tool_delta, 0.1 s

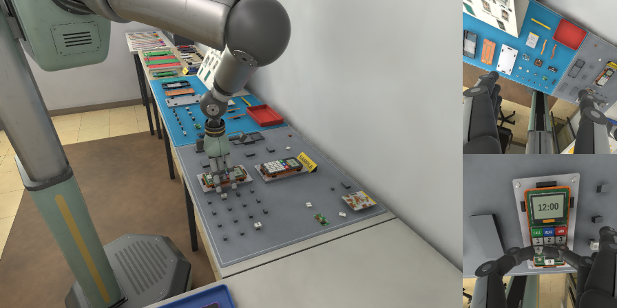R -45 530 680, 1 100 1, 35 0 -94, 10, tips 0 -16 129, 23 95 135, 0 11 129, -23 94 137. L -59 127 1158, 0 100 0, 65 0 -76, 126, tips 0 76 145, 23 -74 147, 0 -74 147, -23 -74 147. Base. Camera 557, 0 56 83, 100 0 0

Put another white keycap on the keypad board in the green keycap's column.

R500500501499499500499i500500500r500500499 L500500500500500500500 B500500500
